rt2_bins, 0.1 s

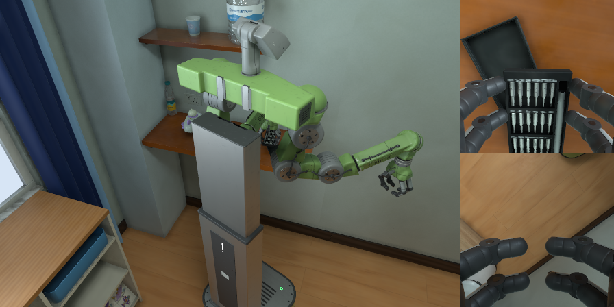R 371 -479 1085, 0 0 -100, 33 94 0, 15, tips 18 -16 130, 18 15 130, -18 15 130, -18 -15 131. L 469 223 976, -1 0 -100, -47 88 1, 59, tips 18 37 147, 18 -38 147, -18 -38 147, -18 38 146. Base. Camera -809 -676 2093, 58 54 -61, 66 -75 -4

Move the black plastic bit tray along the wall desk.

0 128 128 128 128 128 128 225 128 128 128 128 128 128 128 128 128 128 128 128 137 116 128 128 128 125 164 128 128 128 128 128 128 128 128 128 128 128 128 128 128 128
